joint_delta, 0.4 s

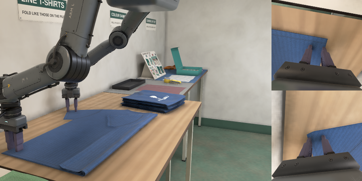R joints 36 9 -26 31 -40 -55 -70, 540 -221 16, 0 0 -100, -85 -53 0, 33. L joints 4 12 -6 73 -41 -71 -46, 413 262 16, 0 0 -100, 100 0 0, 32. Torso joints 635. Base. Camera -364 853 423, 41 -89 -21, -91 -42 0

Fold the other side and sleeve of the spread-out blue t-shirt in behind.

R504496498483512509491496 L502503493492507508498500 B500500500
